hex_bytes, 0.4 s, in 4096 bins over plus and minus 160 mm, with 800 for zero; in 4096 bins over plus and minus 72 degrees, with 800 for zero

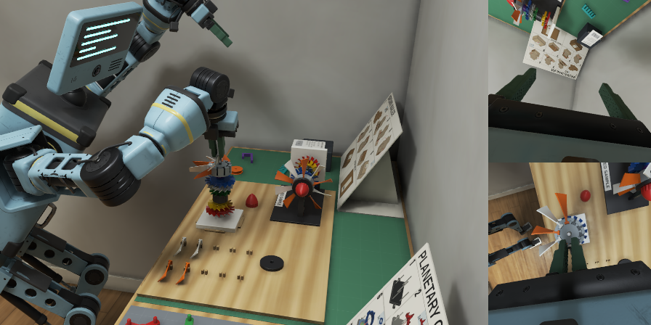R -60 478 1185, 7 94 34, 98 0 -20, 8. L -51 236 1483, 70 71 8, -11 0 99, 110. Base. Camera 1503, 1 39 92, 100 -2 0

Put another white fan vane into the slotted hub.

7EB802844800800800FFE800800800800800800000800800800
